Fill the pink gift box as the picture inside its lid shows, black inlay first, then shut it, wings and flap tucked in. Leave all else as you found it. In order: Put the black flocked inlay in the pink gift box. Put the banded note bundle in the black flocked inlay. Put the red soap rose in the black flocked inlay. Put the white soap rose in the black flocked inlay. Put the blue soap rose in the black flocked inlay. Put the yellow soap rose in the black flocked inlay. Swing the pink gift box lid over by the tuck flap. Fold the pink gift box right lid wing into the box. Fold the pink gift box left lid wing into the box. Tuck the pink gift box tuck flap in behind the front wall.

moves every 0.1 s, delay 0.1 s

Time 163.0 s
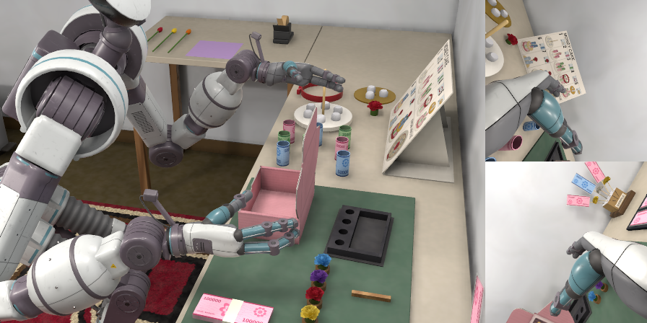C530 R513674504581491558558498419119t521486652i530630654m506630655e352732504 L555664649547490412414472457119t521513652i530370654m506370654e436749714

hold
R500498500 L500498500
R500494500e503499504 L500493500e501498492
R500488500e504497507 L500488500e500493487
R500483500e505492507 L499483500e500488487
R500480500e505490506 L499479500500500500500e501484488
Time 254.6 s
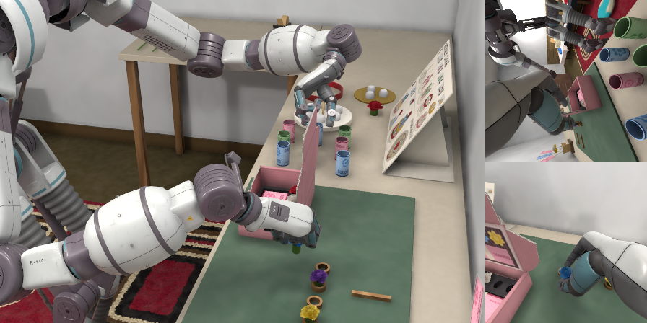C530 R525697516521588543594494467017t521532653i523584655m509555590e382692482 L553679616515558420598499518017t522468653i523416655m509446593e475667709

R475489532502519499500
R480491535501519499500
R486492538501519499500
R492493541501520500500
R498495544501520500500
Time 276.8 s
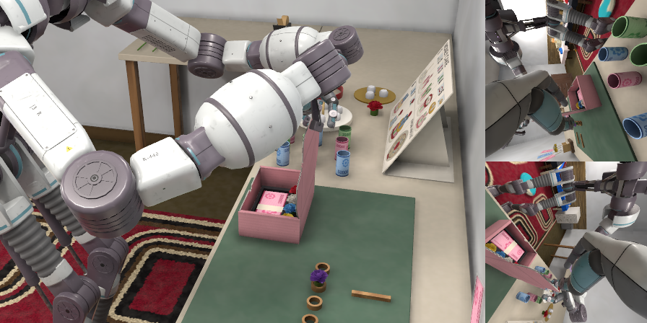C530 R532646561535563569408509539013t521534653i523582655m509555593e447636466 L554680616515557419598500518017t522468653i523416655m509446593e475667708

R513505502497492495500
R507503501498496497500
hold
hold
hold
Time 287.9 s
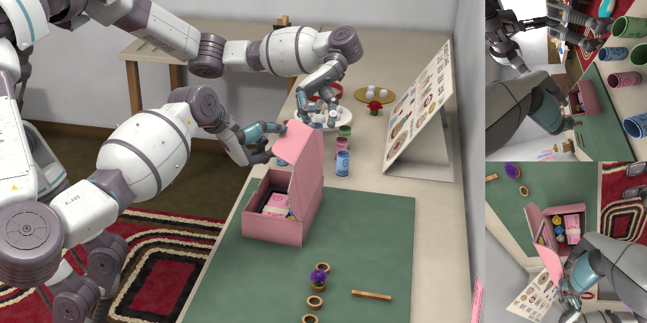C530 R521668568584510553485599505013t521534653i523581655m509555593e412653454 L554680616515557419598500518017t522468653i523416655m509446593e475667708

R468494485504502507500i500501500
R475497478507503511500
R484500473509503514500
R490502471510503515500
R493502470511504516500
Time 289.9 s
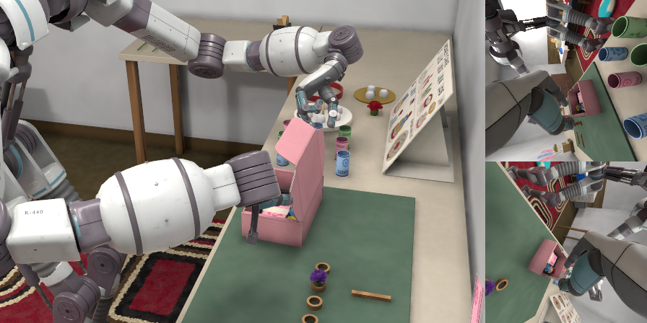C530 R521679519561556556427513567016t521533653i523584654m509555593e405641445 L554680616515557419598500518017t522468653i523416655m509446593e475667708

R516506493505503509500
R508503496
R502501499501501501500
hold
hold
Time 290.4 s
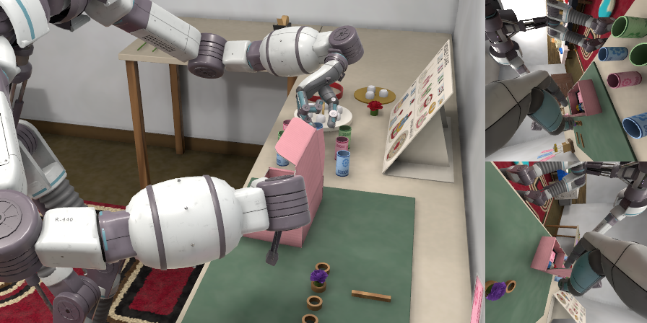C530 R526681516556559558429500570016t521533653i523584654m509555593e409644447 L554680616515557419598500518017t522468653i523416655m509446593e475667708

hold
hold
R497501510t500503500i500498500 L504500488500504499500t500497500i500503500
R495503520500500499500t500504500i500497500 L507500476500507499500t499496500i500504500
R498503522 L505500472500506500500t499500500i499500500
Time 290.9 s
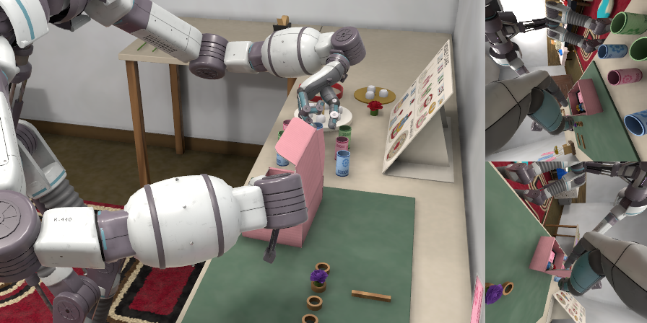C530 R525682521557558558429500570013t521535653i523582654m509555593e409645448 L555680611511557418599499513013t522465653i523418655m509446593e479667702

R503502519t500503500i500498500e505502503 L500500475500503500500t500492498i501508498m500500498
R505500518t501512497i501489497m500499497e508501504 L496500479t500500501i500501500m499500500
R504499517t500499500i500499500m500499500e508503505 L494499483t500498500i500502500
R502499511t500504499i500497499m500500499e505502503 L496499490t501489497i501511497m500500498
R501500503t499494502i499505502m500500501 L498500496t500499500i500499500m501500500
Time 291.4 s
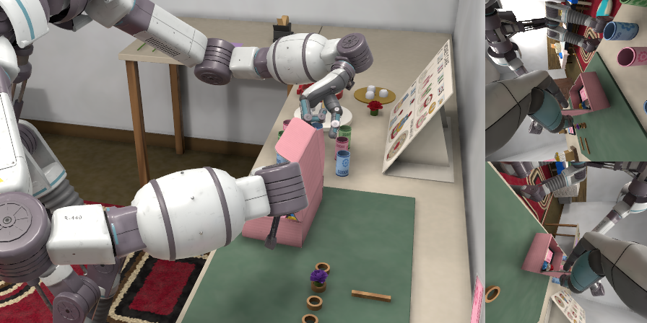C530 R527682529557558558429500570004t522541652i524576654m509554592e412646450 L554680601509557418599499510008t521462653i523422654m508446593e482668697

Rt500501500i500500501 Lt500504501i499496501m500500501
Rt500496501i500503501m500500501 Li499493502
Rt500501500i500500501 Lt500501501i500498501
Rt500504500i500497500 Lt500495500i500503500
Ri500495500 Lt500494500i500504500
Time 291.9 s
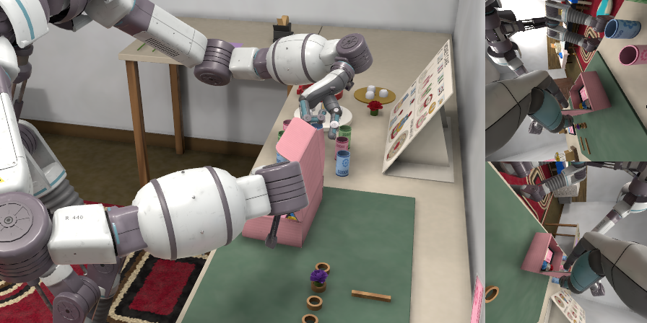C530 R527682529557558558429501570005t521540653i523578655m509554593e412646450 L553680601509557418599499510007t521461653i523421655m508446593e482668696

Rt500504500i501494500 Lt500495500i500504500
Rt500503500i501495500 Lt500496500i500504500
Rt500503500i501494500 Lt500496500i501504500
Rt500503500i501494500 Lt500496500i501505500
Rt500503500i501494500 Lt500496500i501504500
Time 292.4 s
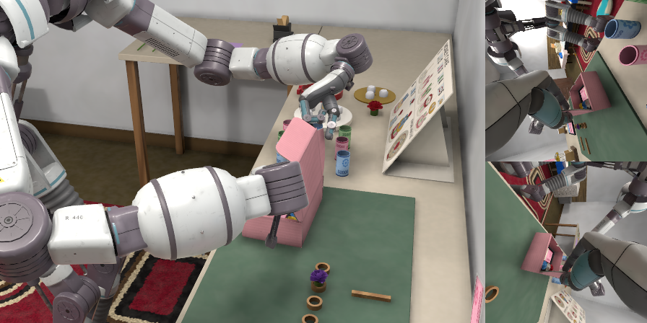C530 R527682529557558558429501570000t521546653i525570656m509554593e412646450 L553680601509557418599499510000t522454653i524428655m508446593e482668696

Rt500499500i500498499 Lt500496500i500505500
Rt501512496i502487495m500500498 Lt500500499i500501500
Rt503525490i504476488m500499496 Lt501488495i502512495m500500498
Rt504533485i506468484 Lt503475490i505524489m500501496
Ri505469484m500500496 Lt504467485i506532484
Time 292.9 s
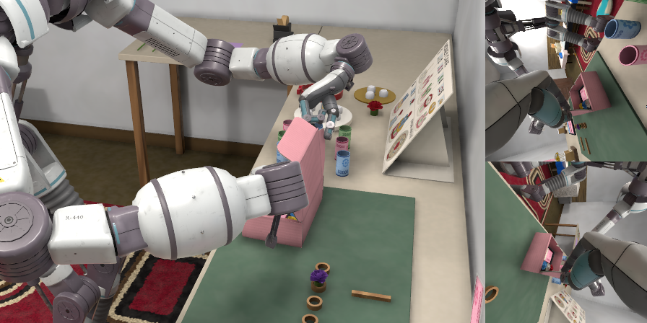C530 R527682529557558558429500570000t522548652i526565654m509553589e412646450 L553680600509557418599499510000t521451652i525432654m508446591e482668696

Rt504531486m500500496 Li506530485m501500496
Rm500500496 Lm501500496
Rm500500496 Li506530485m500500496
Lt505470486m500500496
Rt505530486m500500496
